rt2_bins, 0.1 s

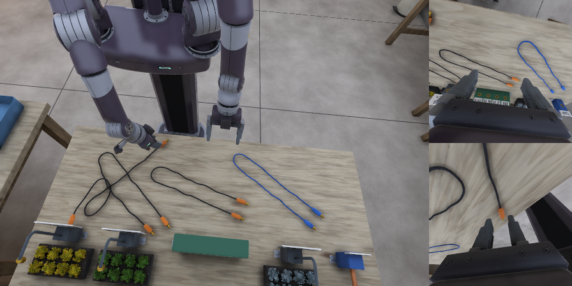R 316 26 70, -29 25 -92, -63 -77 -1, 34. L 325 297 184, 34 0 -94, 0 100 0, 94. Base. Camera 710 277 891, -45 -1 -89, -11 99 4

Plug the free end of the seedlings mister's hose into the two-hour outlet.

0 127 128 125 128 128 128 164 128 128 128 128 128 128 0 128 128 128
